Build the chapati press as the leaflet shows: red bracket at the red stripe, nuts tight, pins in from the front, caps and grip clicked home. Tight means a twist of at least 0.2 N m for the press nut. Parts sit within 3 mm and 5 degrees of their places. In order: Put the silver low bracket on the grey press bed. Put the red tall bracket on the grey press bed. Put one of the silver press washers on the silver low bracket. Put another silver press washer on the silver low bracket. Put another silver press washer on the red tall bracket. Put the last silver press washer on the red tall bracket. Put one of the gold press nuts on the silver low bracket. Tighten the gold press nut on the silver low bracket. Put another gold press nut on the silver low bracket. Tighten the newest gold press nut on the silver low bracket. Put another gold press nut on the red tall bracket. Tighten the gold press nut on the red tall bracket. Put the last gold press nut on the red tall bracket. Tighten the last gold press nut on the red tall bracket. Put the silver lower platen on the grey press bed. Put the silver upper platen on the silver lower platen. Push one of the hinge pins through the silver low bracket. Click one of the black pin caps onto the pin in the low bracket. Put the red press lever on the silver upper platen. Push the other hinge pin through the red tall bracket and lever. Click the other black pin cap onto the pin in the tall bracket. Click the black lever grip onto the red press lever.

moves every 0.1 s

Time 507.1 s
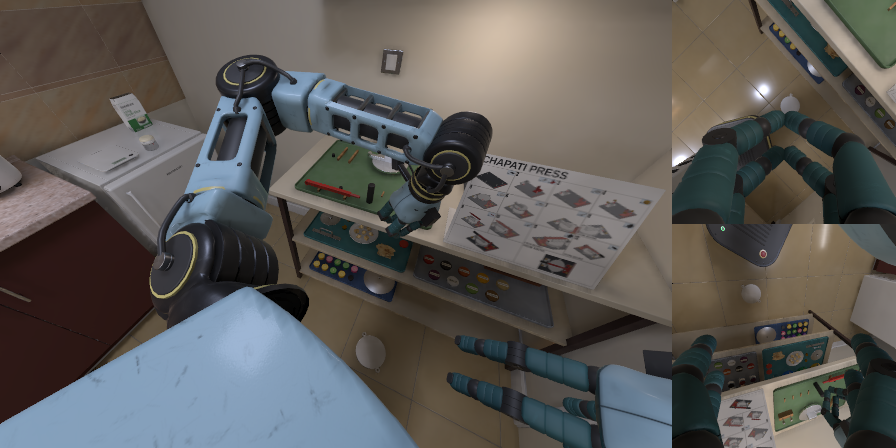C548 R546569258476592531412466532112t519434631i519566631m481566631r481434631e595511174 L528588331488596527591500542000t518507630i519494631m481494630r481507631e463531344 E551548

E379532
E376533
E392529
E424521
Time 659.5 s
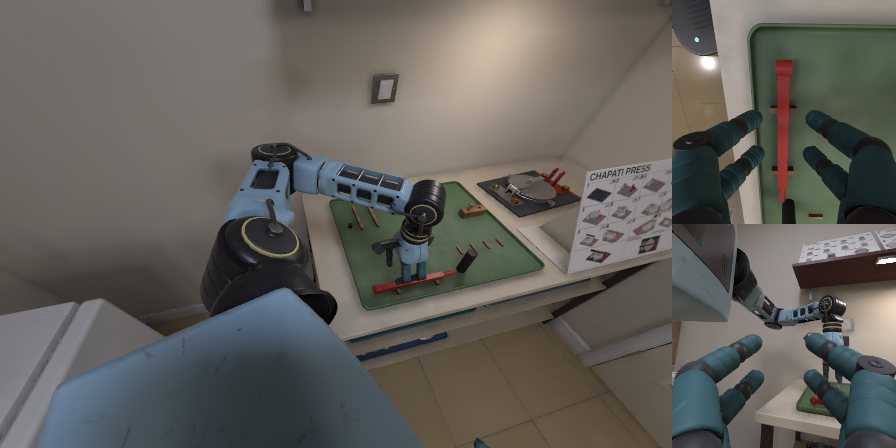C546 R548609242454449573586494550036t519474631i519526631m481526631r481473631e586583150 L541622328500600500476500597036t519526631i519474631m481474631r481526631e468563351 E563546

L499500500
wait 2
L499516499
L500531498
L500541498
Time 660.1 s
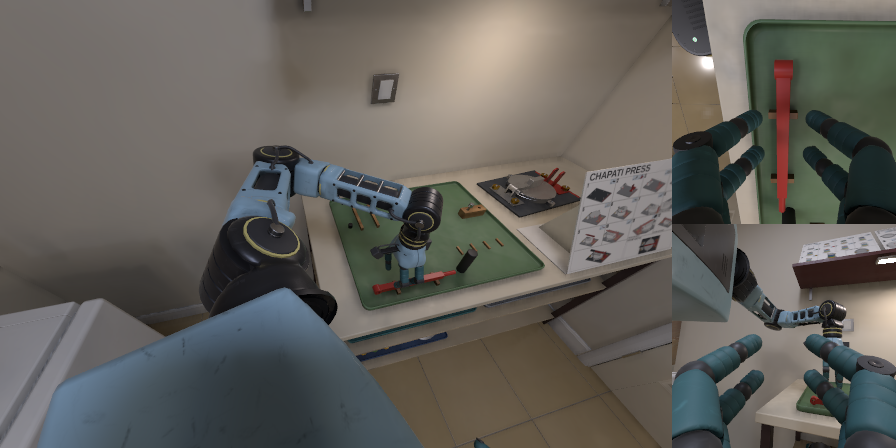C546 R548609242454449573586494550036t519474631i519526631m481526631r481473631e586583150 L541628328500600500476500597036t519526631i519474631m481474631r481526631e468564351 E563546

L500540498
L499532499
L498524499
L499513499
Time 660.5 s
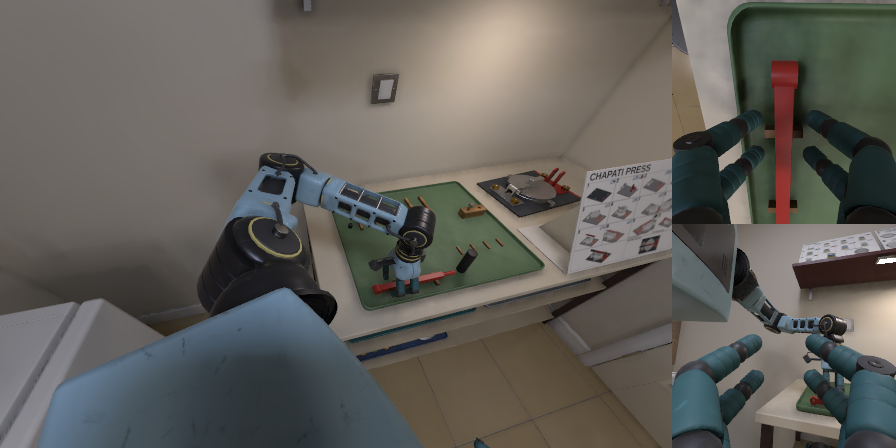C546 R548609242454450573586494550036t519474631i519526631m481526631r481473631e586583150 L541638328500600500476500597036t519526631i519474631m481474631r481526631e470568350 E563546

hold
hold
hold
Lt500495500i500505500m500505500r500496500
hold
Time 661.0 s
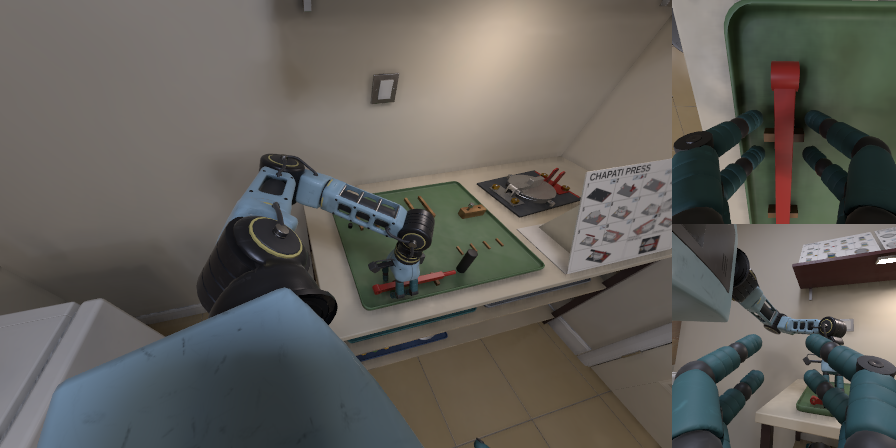C546 R548609242454449573586494550036t519474631i519526631m481526631r481473631e586583150 L541639328500600500476500597033t519524631i519475631m481476631r481525631e470569350 E563546

Lt500494500i500505500m500505500r500496500
Lt500494500i500505500m500505500r500496500
Lt500494500i500505500m500505500r500496500
Lt500494500i500505500m500505500r500496500
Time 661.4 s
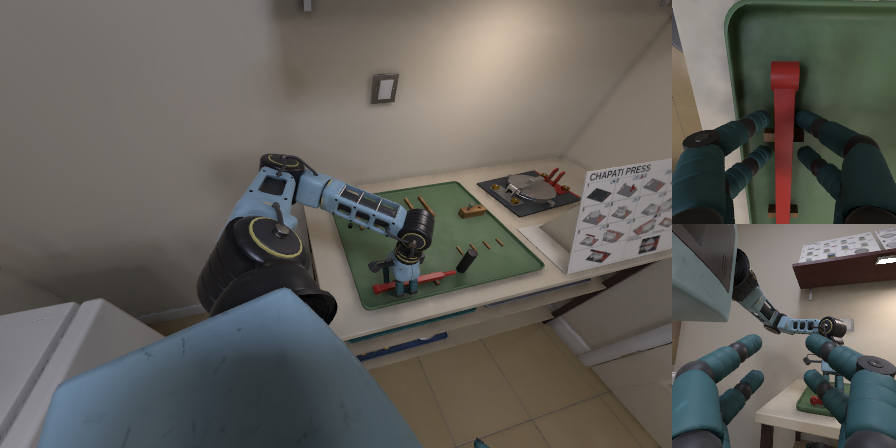C546 R548609242454449573586494550036t519474631i519526631m481526631r481473631e586583150 L541639328500600500476500597019t519517631i519481631m481481631r481520631e470569350 E563546

Lt500494500i500505500m500505500r500496500
Lt500494500i500505500m500505500r500496500
Lt500500499i500505500m500505500r500496500
Lt500501499i500501500m500499500r500496500
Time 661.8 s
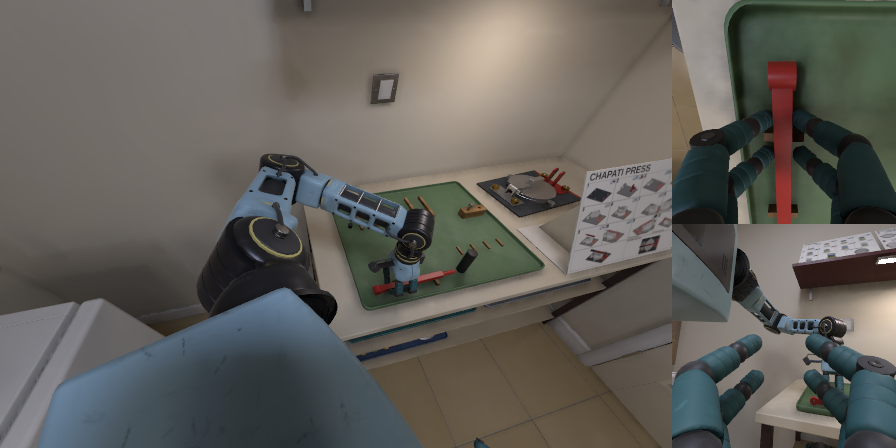C546 R548609242454449573586494550036t519474631i519526631m481526631r481473631e586583150 L541639328500600500476500597014t519514632i519485632m481485631r481516631e470569350 E563546

Li500500499r500496500
Lt500498499i500503499m500502499r500499500
Lt500487495i500520491m500520491r500483492
Lt500477488i500535479m500535480r500468481
Lt500471482i500543468m500542469r500460470
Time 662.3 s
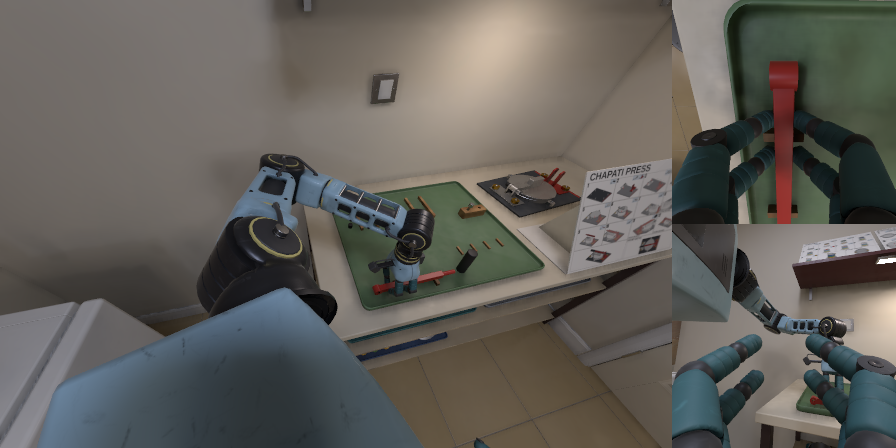C546 R548609242454449573586494550036t519474631i519526631m481526631r481473631e586583150 L541639328500600500476500597010t519513630i519487631m481487630r481513630e470569350 E563546

Li500541469m500540470
Lt500472483r500461471
Li500541469
Lt500473484m500540470
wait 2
L499492499
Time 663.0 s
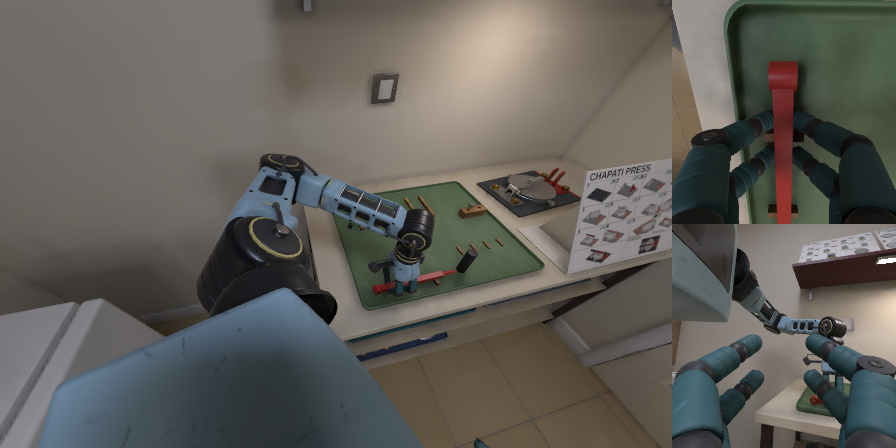C546 R548609242454449573586494550036t519474631i519526631m481526631r481473631e586583150 L541639328500600500477500597009t519512630i519487631m481487630r481513630e470569350 E563546

L499483499
L499466500
L499453500500501500500
L498448504501506500500
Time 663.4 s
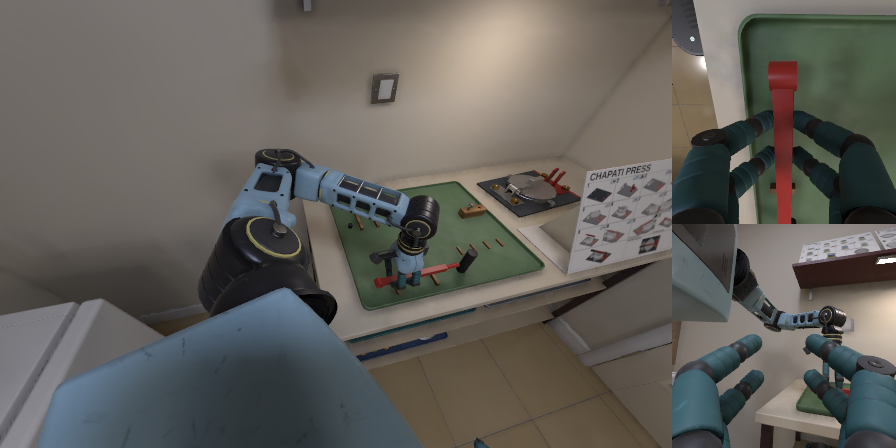C546 R548609242454449573586494550036t519474631i519526631m481526631r481473631e586583150 L541628328500600500477500597009t519512630i519487631m481487630r481513630e469566350 E563546

L496452509500512500500
L493466517500522500500
L490478525500532500500
L488488531500539500500
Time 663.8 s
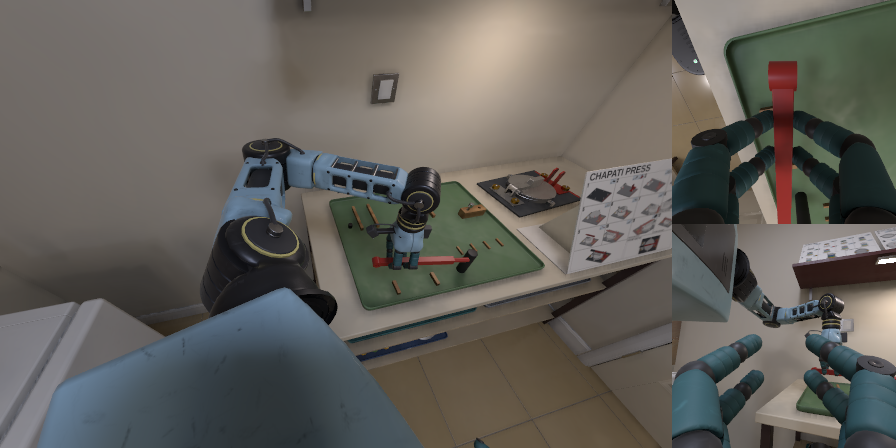C546 R548609242454449573586494550036t519474631i519526631m481526631r481473631e586583150 L539617334500600500503500600009t519512630i519487631m481487630r481513630e465561351 E563546

L487492534500542500500
L487494534500542499500
L487494534500543499500
L486494534501543499500
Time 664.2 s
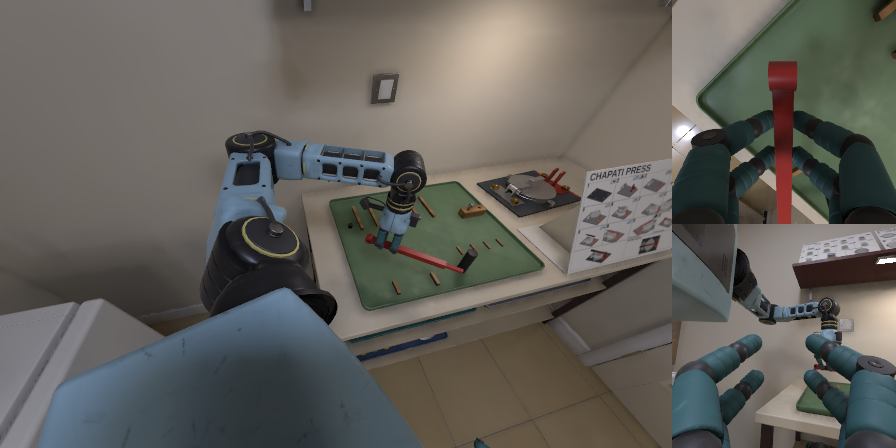C546 R548609242454449573586494550036t519474631i519526631m481526631r481473631e586583150 L535616346500600499550501586009t519512630i519487631m481487630r481513630e459557350 E563546

L486494534501544500500
L486494534501543500500
L487494534500543500500
L487494534500543499500
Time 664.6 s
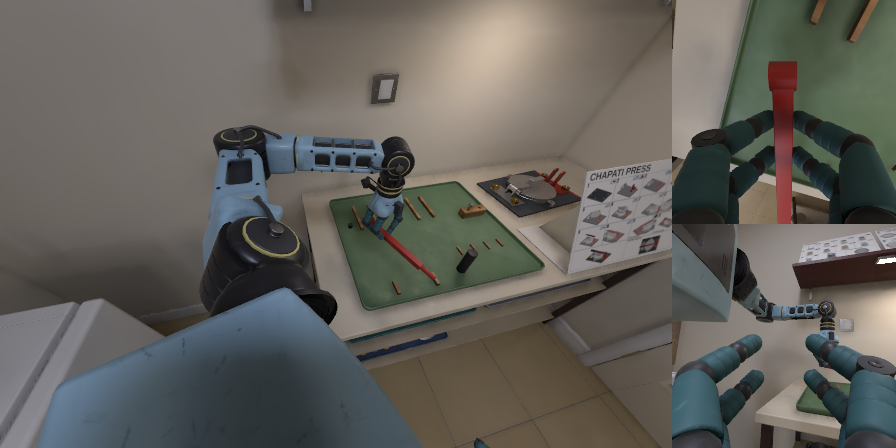C546 R548609242454450573586494550036t519474631i519526631m481526631r481473631e586583150 L531614357500600499586501552009t519512630i519487631m481487630r481513630e455554349 E563546

L487494534500543499500
L486494534500544499500
L486494534500543500500
L486494534501543500500
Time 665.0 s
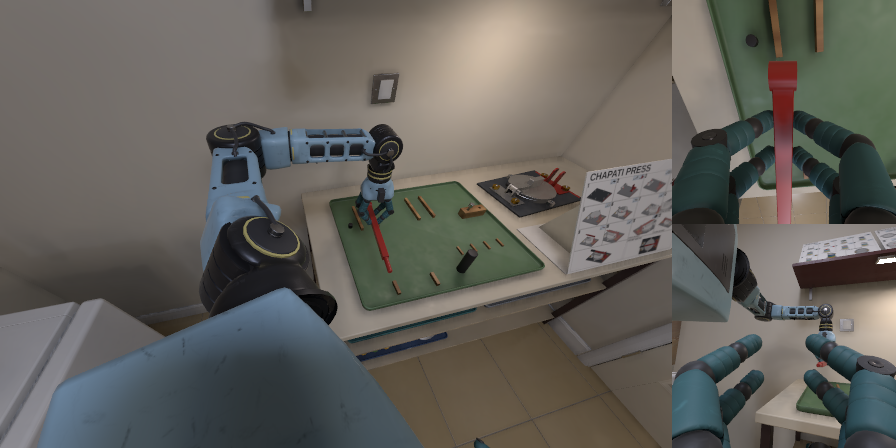C546 R548609242454450573586494550036t519474631i519526631m481526631r481473631e586583150 L526613369500600499600500504009t519512630i519487631m481487630r481513630e453553348 E563546

L487494534501543500500
L487494534500544500500
L487494534500544500500
L486494534500544500500
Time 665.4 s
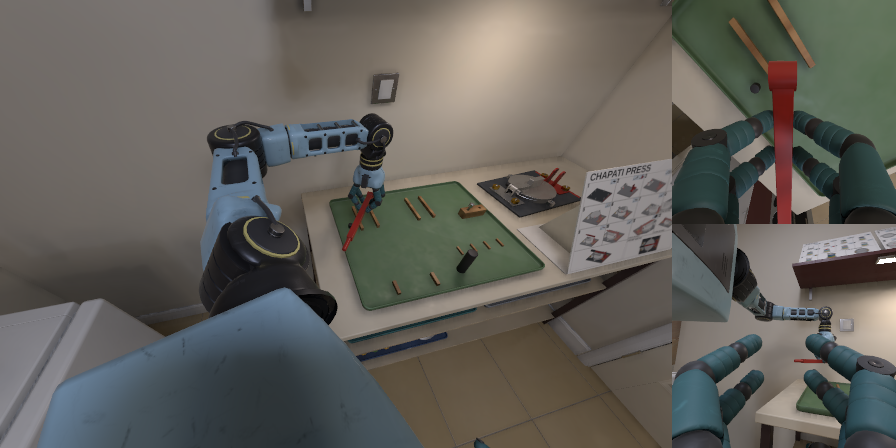C546 R548609242454450573586494550036t519474631i519526631m481526631r481473631e586583150 L522611381499600499589500455009t519512630i519487631m481487630r481513630e453553348 E563546

L486494534500543500500
L486493534501543500500
L487493534501543500500
L487494534501543500500
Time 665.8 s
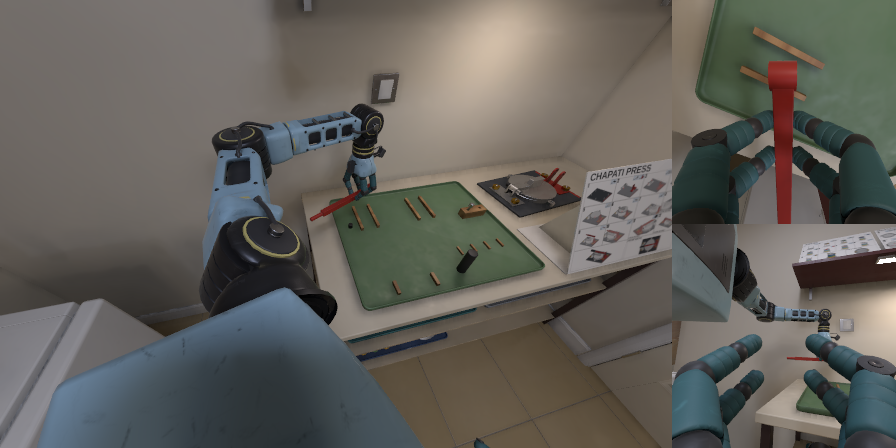C546 R548609242454450573586494550036t519474631i519526631m481526631r481473631e586583149 L517609393499600499557500418009t519512630i519487631m481487630r481513630e455554348 E563546

L487494533500541500500
L491496523500530500500
hold
hold
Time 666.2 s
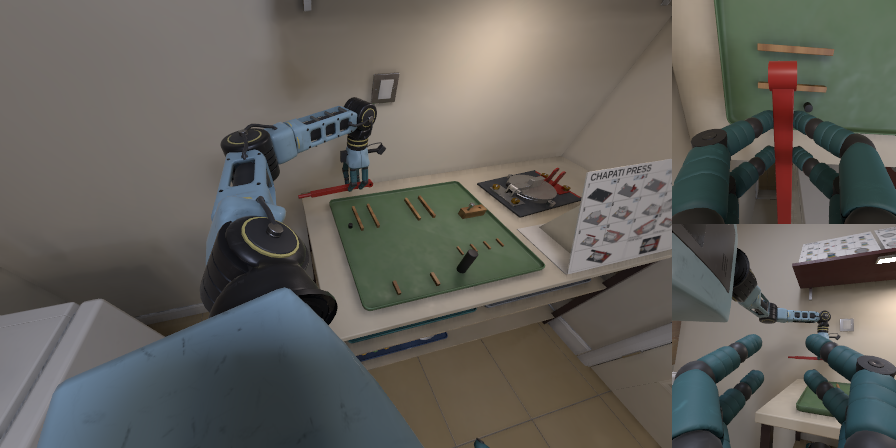C546 R548609242454450573586495550036t519474631i519526631m481526631r481473631e586583149 L515609401499600499528499404009t519512630i519487631m481487630r481513630e458556349 E563546

hold
L499498498501500501500
hold
hold
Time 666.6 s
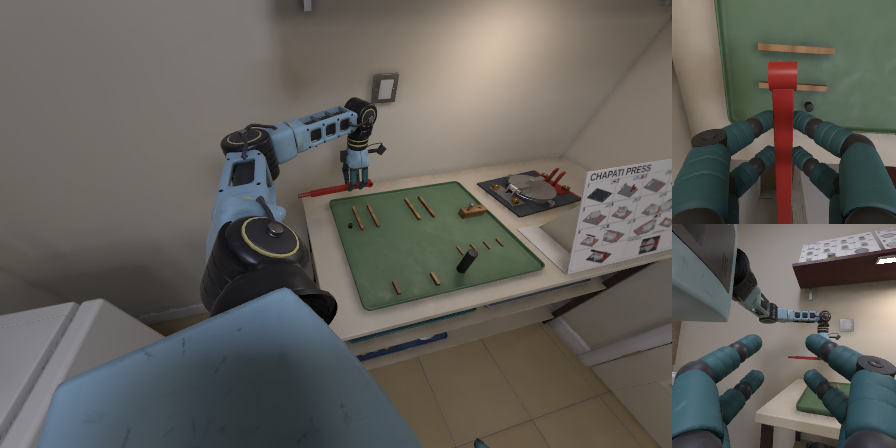C546 R548609242454450573586494550036t519474631i519526631m481526631r481473631e586583149 L515609401499600500528500404009t519512630i519487631m481487630r481513630e458556349 E563546

hold
hold
hold
L500497498
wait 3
L499498498
Li500542468r500462473 B502499500
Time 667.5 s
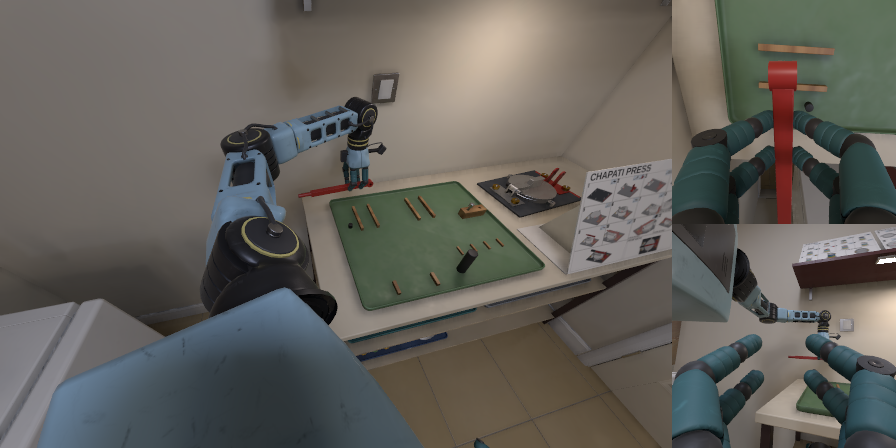C546 R548609242454450573586494550036t519474631i519526631m481526631r481473631e586583149 L515608401499600500528500404009t519512630i519487631m481487630r481513630e458556349 E563546

B506498500
B511497500
B516496500
B521494500
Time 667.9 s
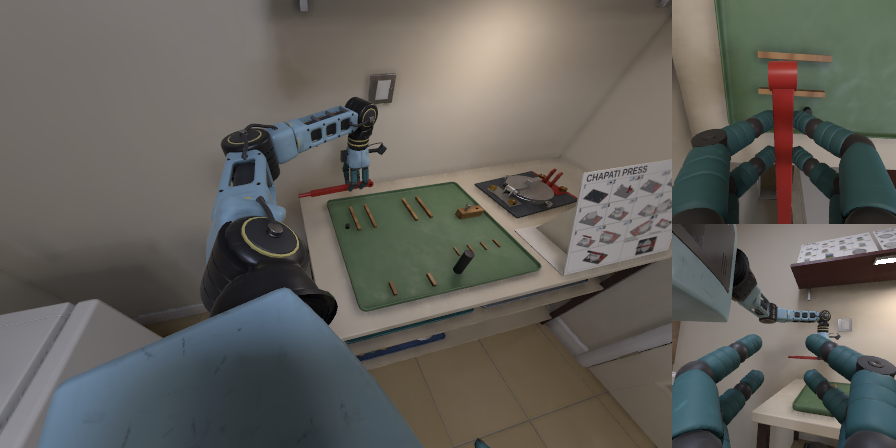C546 R548609242454450573587494550036t519474631i519526631m481526631r481473631e587583150 L515608401499600500528500404009t519512630i519487631m481487630r481513630e459556350 E563546

B526493500
B530491501
B535490501
B539489500
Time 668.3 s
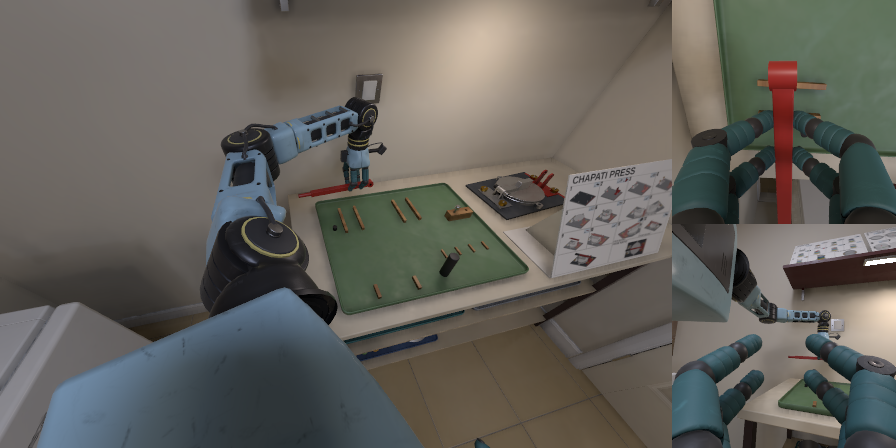C546 R548609242454450573586494550036t519474631i519526631m481526631r481473631e587583150 L515608401499600500528500404009t519512630i519487631m481487630r481513630e459556349 E563546

B543488500
B546487500
B550485501
B553485501
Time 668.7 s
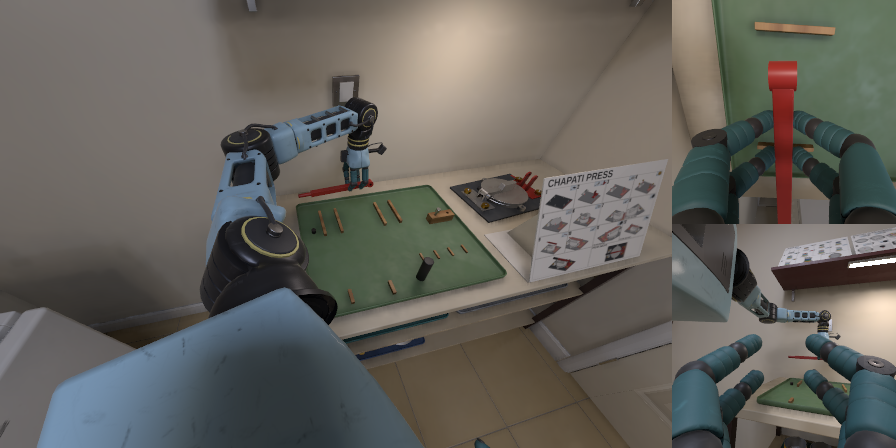C546 R548609242454450573586494550036t519474631i519526631m481526631r481473631e586583149 L515608401499600500528500404009t519512630i519487631m481487630r481513630e459556349 E563546

B556484501
B558483500
B561482500
B563482500
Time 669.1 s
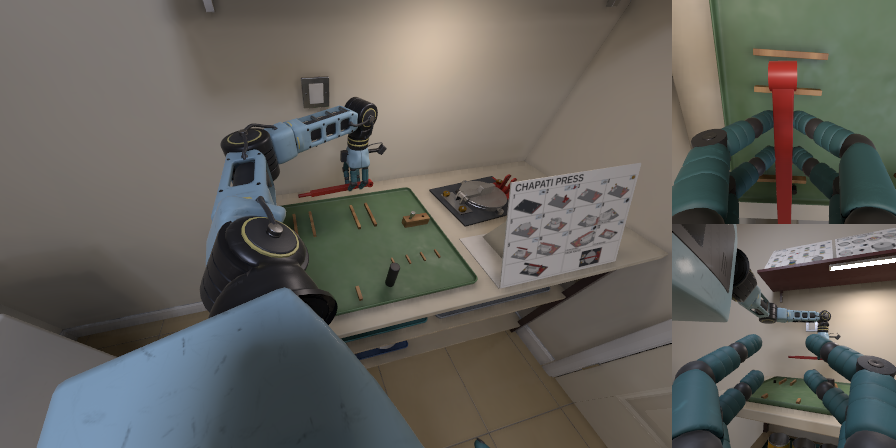C546 R548609242454450573586494550036t519474631i519526631m481526631r481473631e586583149 L515608401499600500528500404009t519512630i519487631m481487630r481513630e459556349 E563546

B565482501
B567481501
B568480501
B568480500
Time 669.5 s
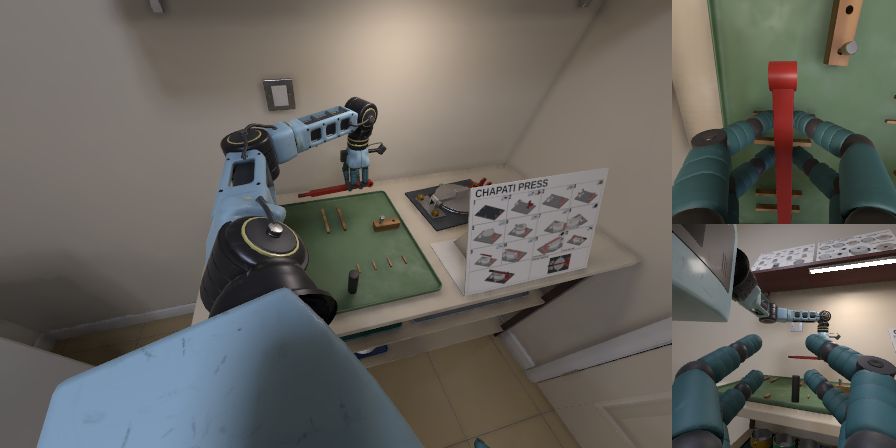C546 R548609242454450573586494550036t519474631i519526631m481526631r481473631e586583149 L515608401499600500528500404009t519512630i519487631m481487630r481513630e459556349 E563546

B568481500
B569481501
B568480501
B567480501
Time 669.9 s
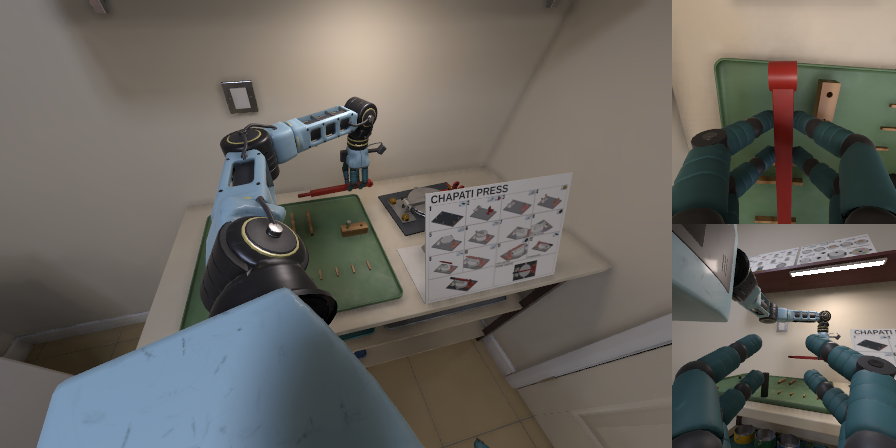C546 R548609242454450573586494550036t519474631i519526631m481526631r481473631e586583149 L515608401499600500528500404009t519512630i519487631m481487630r481513630e458556349 E563546

B566481500
B565482500
B564482501
B562482501
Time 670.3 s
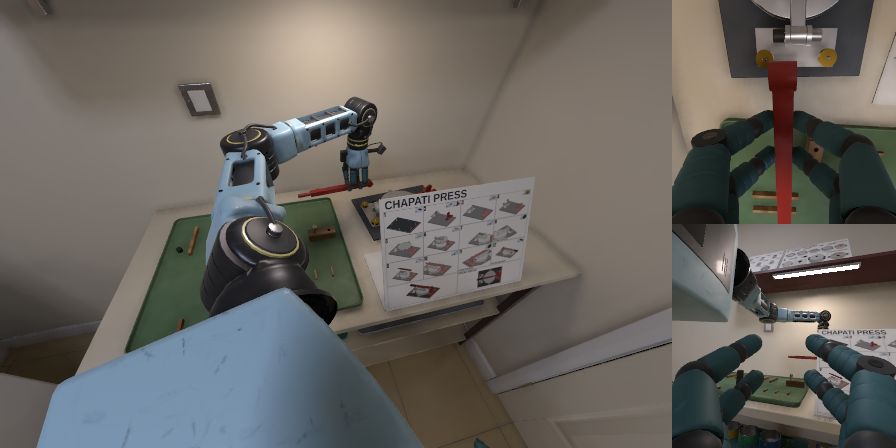C546 R548609242454450573586494550036t519474631i519526631m481526631r481473631e586583149 L514608401499600500528500404009t519512630i519487631m481488630r481513630e458556349 E563546

B559483501
Lt499474485i500542467m500541469 B556484500
B553485500
B550486500
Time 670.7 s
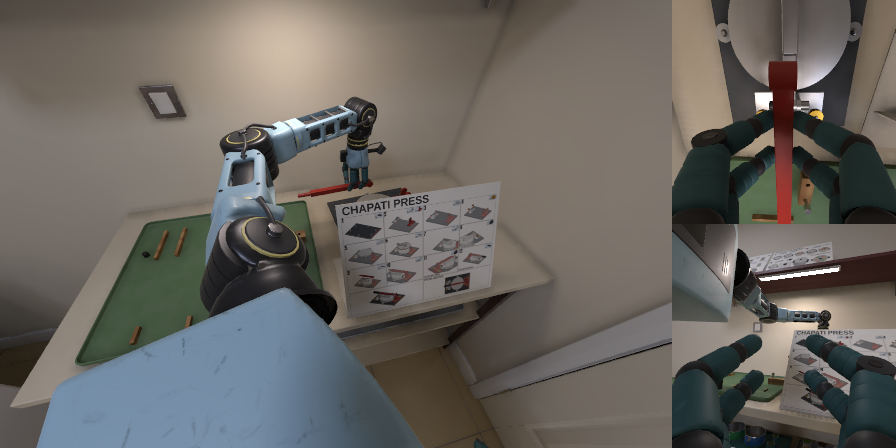C546 R548609242454450573586494550036t519474631i519526631m481526631r481473631e586583149 L514608401499600500528500404009t518512630i519487631m481488630r481513630e458555349 E563546

B546487501
B543488501
B539488500
B535490500
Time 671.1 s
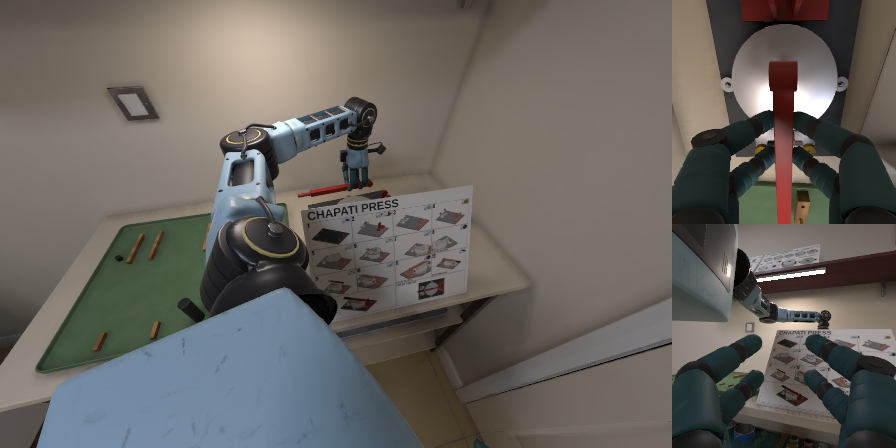C546 R548609242454450573586495550036t519474631i519526631m481526631r481473631e586583149 L514608400499600500528500404009t518512630i519487631m481488630r481513630e458555349 E563546

B530491500
B526493500
B521494500
B516495501
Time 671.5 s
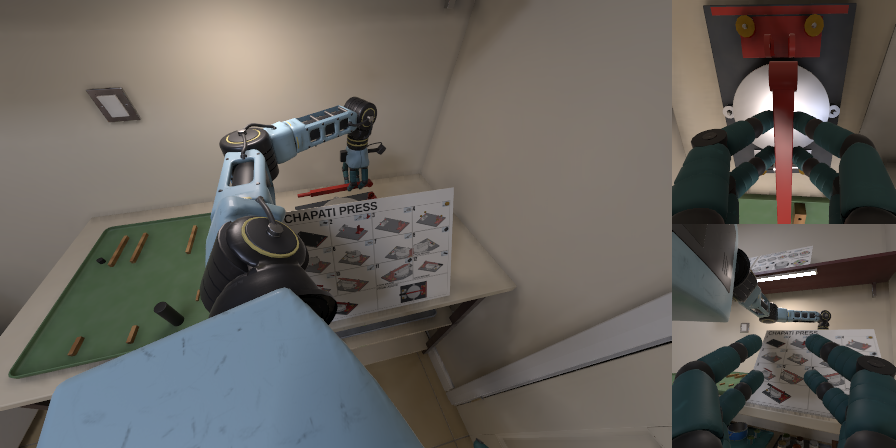C546 R548609242454450573586495550036t519474631i519526631m481526631r481473631e586583149 L514608401499600500528500404009t518512630i519487631m481488630r481513630e457555349 E563546

B511496501
B507498500
hold
hold
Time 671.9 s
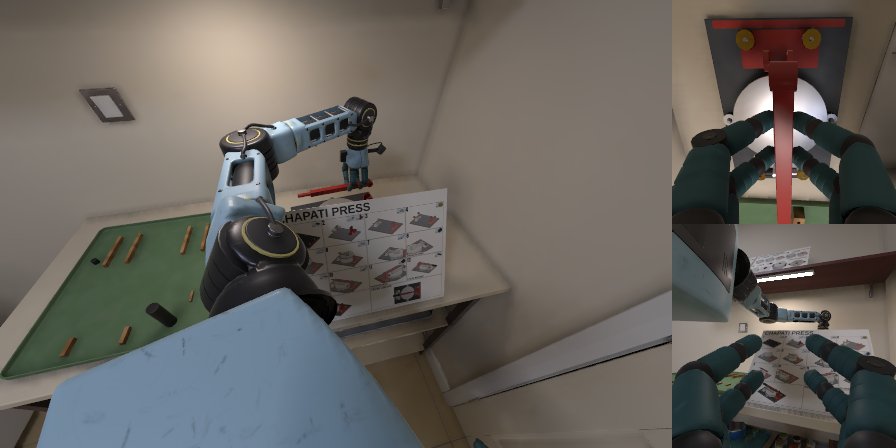C546 R548609242454449573586494550036t519474631i519526631m481526631r481473631e586583149 L514608401499600500528500404009t518512630i519487631m481488630r481513630e457555349 E563546

hold
hold
hold
L504510502
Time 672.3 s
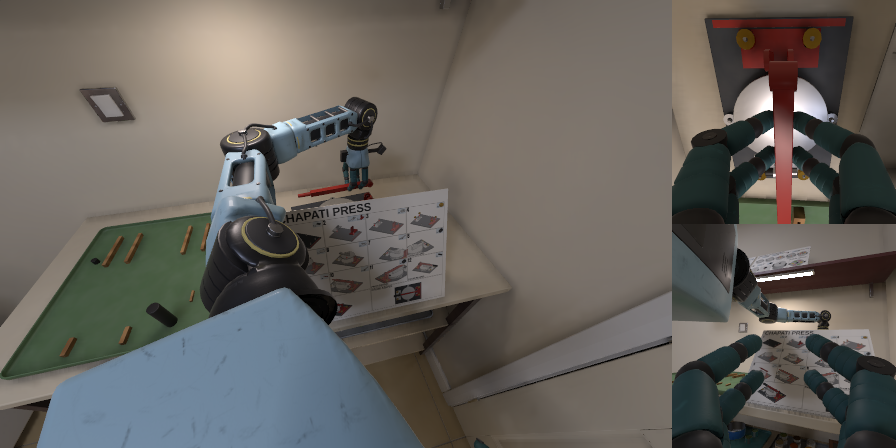C546 R548609242454450573586494550036t519474631i519526631m481526631r481473631e586583149 L515608401499600500528500404009t518512630i519487631m481488630r481513630e458556349 E563546

L506522505
L505528505
L503525503501500500500
L500516500
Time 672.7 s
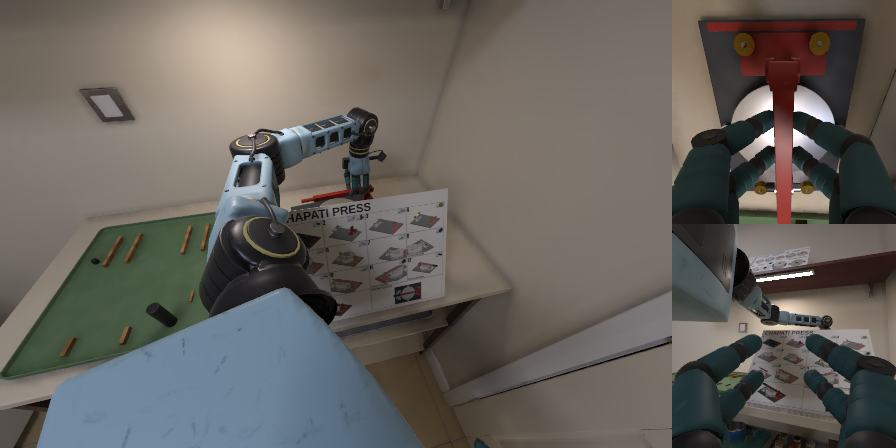C546 R548609242454450573586495550036t519474631i519526631m481526631r481473631e586583149 L516616402499600500528500404009t518512630i519487631m481488630r481513630e461558350 E563546

hold
hold
hold
hold
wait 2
